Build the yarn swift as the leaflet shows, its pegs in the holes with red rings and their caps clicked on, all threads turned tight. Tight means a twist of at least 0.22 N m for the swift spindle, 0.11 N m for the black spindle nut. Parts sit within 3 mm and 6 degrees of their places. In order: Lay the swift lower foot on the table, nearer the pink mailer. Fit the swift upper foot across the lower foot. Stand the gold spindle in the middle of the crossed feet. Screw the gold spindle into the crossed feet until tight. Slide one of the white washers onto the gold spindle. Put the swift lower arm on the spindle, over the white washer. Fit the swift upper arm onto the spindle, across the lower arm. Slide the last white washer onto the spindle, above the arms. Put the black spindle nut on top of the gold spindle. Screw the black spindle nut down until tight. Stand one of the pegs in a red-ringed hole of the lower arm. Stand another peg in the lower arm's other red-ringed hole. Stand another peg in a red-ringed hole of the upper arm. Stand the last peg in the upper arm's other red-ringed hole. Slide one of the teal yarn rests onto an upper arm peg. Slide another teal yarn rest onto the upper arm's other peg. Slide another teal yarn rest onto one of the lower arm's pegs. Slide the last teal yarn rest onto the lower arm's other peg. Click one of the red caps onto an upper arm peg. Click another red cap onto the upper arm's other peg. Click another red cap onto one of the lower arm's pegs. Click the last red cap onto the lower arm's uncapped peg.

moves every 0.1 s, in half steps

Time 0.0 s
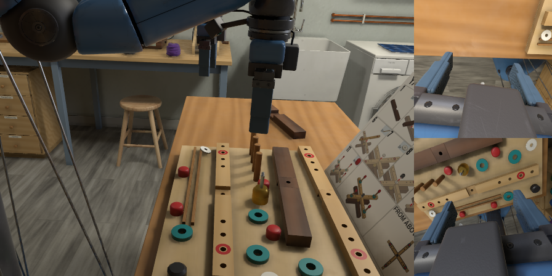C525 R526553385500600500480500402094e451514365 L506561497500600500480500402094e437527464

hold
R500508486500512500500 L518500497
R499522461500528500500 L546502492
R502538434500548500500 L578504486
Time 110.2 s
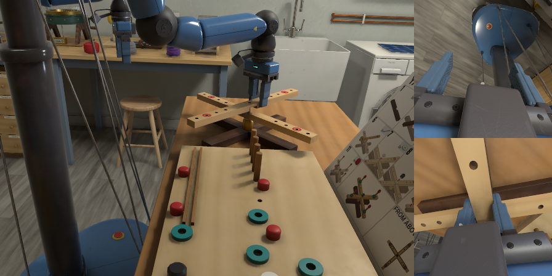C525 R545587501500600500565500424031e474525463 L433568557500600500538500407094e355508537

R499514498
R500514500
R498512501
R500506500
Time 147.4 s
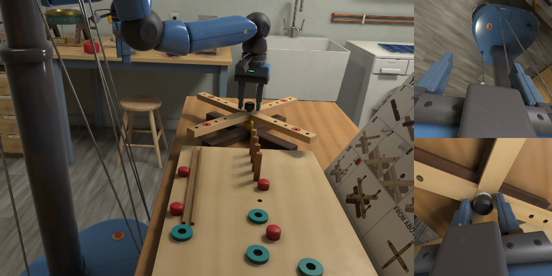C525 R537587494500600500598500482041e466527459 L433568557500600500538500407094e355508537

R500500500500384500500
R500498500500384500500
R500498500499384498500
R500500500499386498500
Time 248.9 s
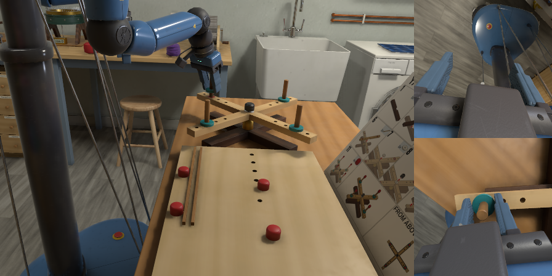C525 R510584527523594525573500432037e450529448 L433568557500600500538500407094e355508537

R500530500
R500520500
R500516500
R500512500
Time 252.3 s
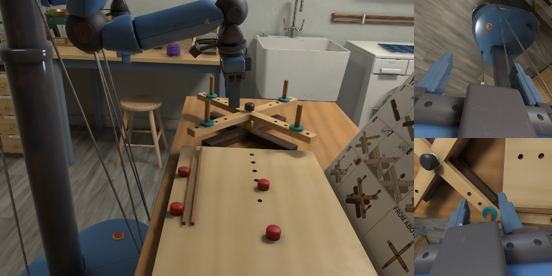C525 R523573463508598517506516402048e439528452 L432568557500600500538500407094e355508537

R538522384488524511500
R535522381489526508500
R532524383489528508500
R524520399490524507500
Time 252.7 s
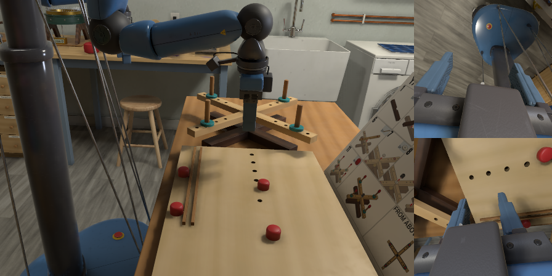C525 R531579438504600509486509401048e451529452 L433568557500600500538500407094e355508537

R518516418491520504500
R512512442492514503500
R509510457494512502500
R509518444494516502500
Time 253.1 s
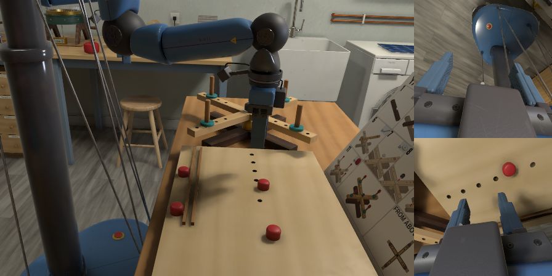C525 R534582424502600504473504404048e458529450 L433568557500600500538500407094e355508537

R512526427495520503500
R512532437497516502500
R505534459496510501500
R502520482496506501500
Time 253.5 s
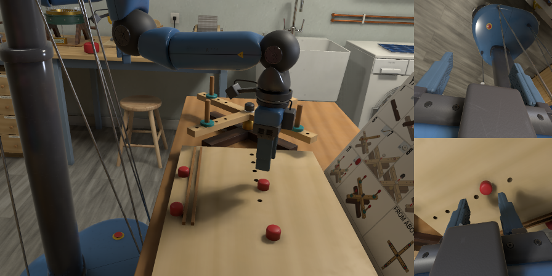C525 R536588412500600501463501407048e464528446 L433568557500600500538500407094e355508537

hold
hold
hold
R500500500
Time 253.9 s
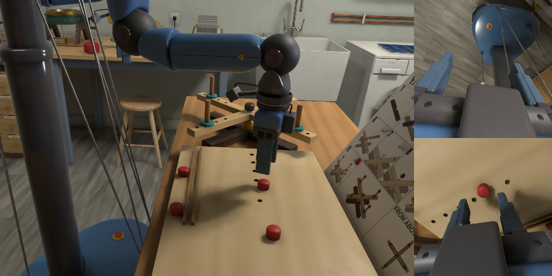C525 R536589410500600500461500408048e465528446 L433568558500600500538500407094e355508537

hold
R500502497
hold
hold
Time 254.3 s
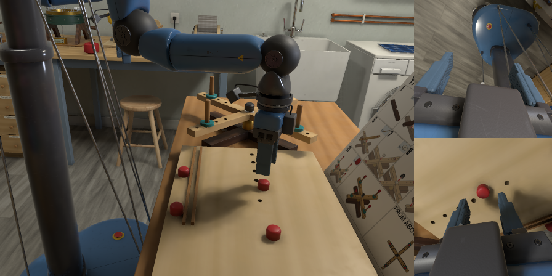C525 R536590410500600500461500408048e465528446 L433568557500600500538500407094e355508537

R500498500
hold
hold
R500530500
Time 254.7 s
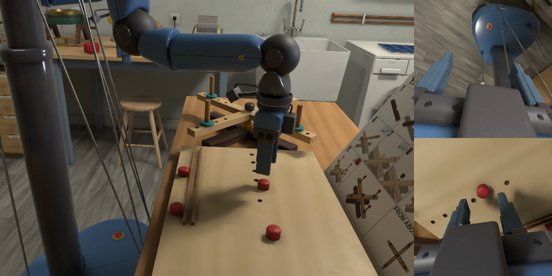C525 R536590410500600499461500408048e465528446 L433568557500600500538500407094e355508537

R499560498
R499558498
R500542500
R500522500
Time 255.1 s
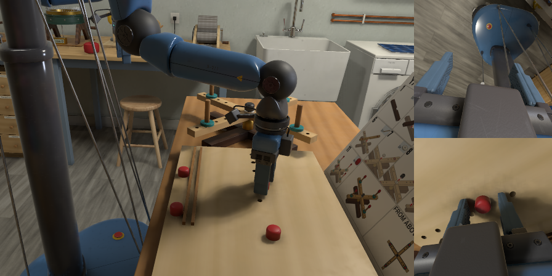C525 R536602410500600500461500408048e466527445 L433568557500600500538500407094e355508537

hold
R498500501
R498500501502500499460
R500498500502500499460
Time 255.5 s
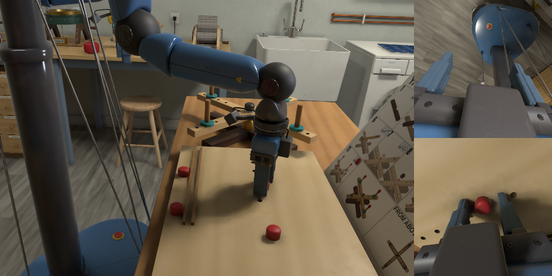C525 R536602410500600500461500408048e466528445 L433568557500600500538500407094e355508537

R500498500500500500460
hold
R500500500500500500462
hold
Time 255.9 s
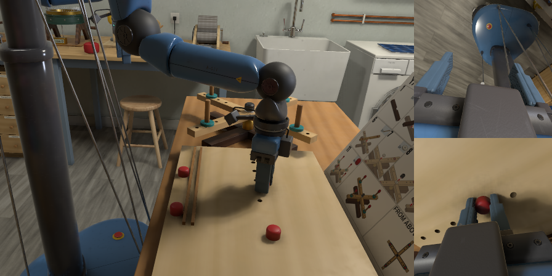C525 R536602410500600500461500408024e466528445 L433568557500600500538500407094e355508537

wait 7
R500500503
hold
hold
hold
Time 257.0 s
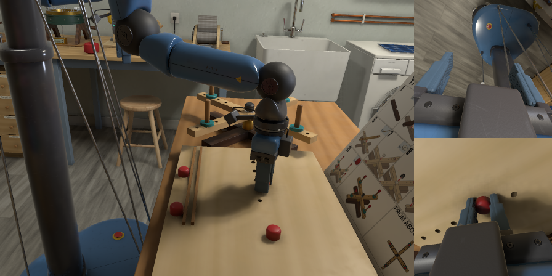C525 R536602410500600500461500408024e466528445 L433568557500600500538500407094e355508537

R504472512500498500500
R508444529500494500500
R519434560500486500500
R531434591500480500500
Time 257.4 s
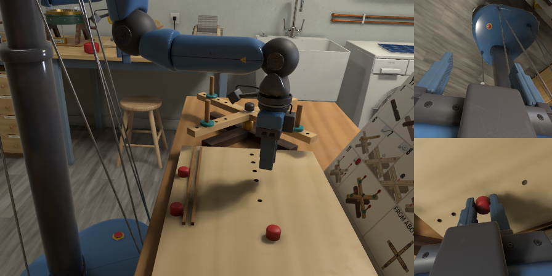C525 R539590420501600500468500405024e464528447 L433568557500600500538500407094e355508537

R536444609501476502500
R538454618501474502500
R539460620502474499500
R541462618502474499500
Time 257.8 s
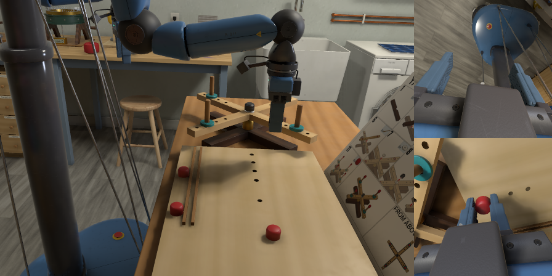C525 R547580446501600499487499401024e466528451 L433568557500600500538500407094e355508537

R541462618503472500500
R539464620501472502500
R539464620500474500500
R540464621502474499500
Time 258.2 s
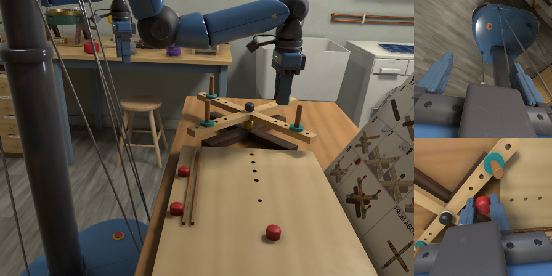C525 R555572472500600499508499400024e476526456 L433568557500600500538500407094e355508537

R540462621503472500500
R539462620501472502500
R540464621500474500500
R539466620502474499500
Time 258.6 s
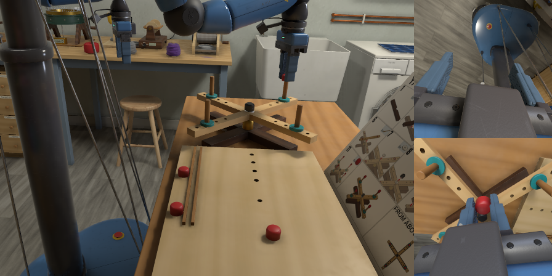C525 R563565496500600499526499404024e490519467 L433568557500600500538500407094e355508537

R538470618502474499500
R536478612502476499500
R529496585502480499500
R518510553502488499500
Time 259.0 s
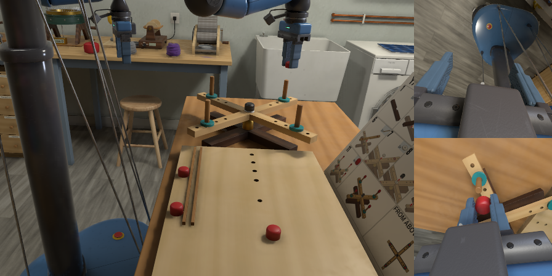C525 R571561521500600500544500410024e501509480 L433568558500600500538500407094e355508537

R507510524502494499500
hold
hold
hold
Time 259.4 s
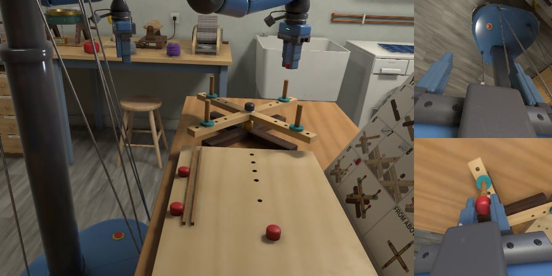C525 R571562523501600500546500411024e502508482 L433568557500600500538500407094e355508537

R499512498493500507500
R496524498489500515500
R496528498489500515500
R498528497488500514500
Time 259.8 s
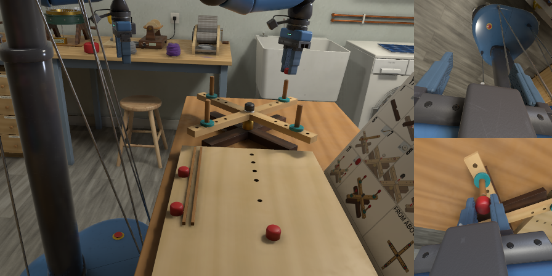C525 R570567523492599494546498411024e507503485 L433568557500600500538500407094e355508537

R499524498490500510500
R497518500495500506500
R497512500498500504500
R499506498
